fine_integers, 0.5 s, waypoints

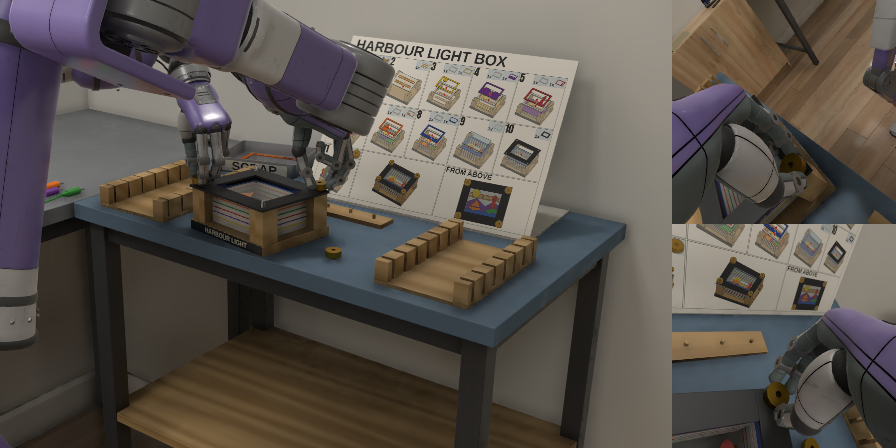R 563 -9 90, 0 0 -100, 75 -67 0, 14, tips 7 31 123, 25 61 125, 6 60 124, -10 41 57. L 472 155 90, 1 -1 -100, 36 93 0, 14, tips 21 -33 124, 24 -65 126, 5 -57 123, -10 -41 57. Base. Camera -525 -816 503, 77 55 -34, 59 -81 2
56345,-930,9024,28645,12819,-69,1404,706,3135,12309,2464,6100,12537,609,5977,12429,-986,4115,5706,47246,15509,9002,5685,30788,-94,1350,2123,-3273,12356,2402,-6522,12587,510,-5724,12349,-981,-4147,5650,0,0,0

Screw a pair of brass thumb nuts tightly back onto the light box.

56389,-840,9024,28701,12695,-69,1769,550,2880,12343,2450,6280,12541,604,6192,12420,-986,4115,5806,47178,15515,9007,5707,30796,-39,1766,2244,-2967,12384,2469,-6673,12608,547,-5934,12365,-978,-4132,5652,12,5,1
